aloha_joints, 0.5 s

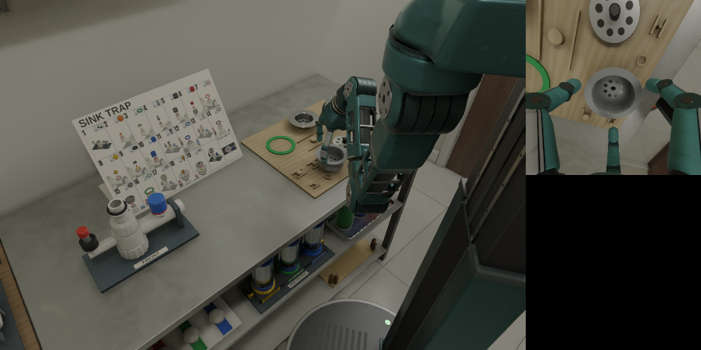R joints 75 13 118 19 -96 157, 219 -368 82, 0 0 -100, -73 68 1, 107, tips 0 -62 152, 54 31 152, -54 31 152. Torso joints 654. Base. Camera 171 529 783, 21 -70 -68, -96 -27 -2
[1.301, 0.235, 2.066, 0.340, -1.678, 2.740, 0.73, 0.000, -0.062, 0.152, 0.054, 0.031, 0.152, -0.054, 0.031, 0.152, 0.654, 0.000, 0.000, 0.000]

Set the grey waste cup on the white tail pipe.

[1.309, 0.220, 2.052, 0.351, -1.643, 2.726, 0.73, 0.000, -0.063, 0.152, 0.054, 0.031, 0.152, -0.054, 0.032, 0.152, 0.654, 0.000, 0.000, 0.000]
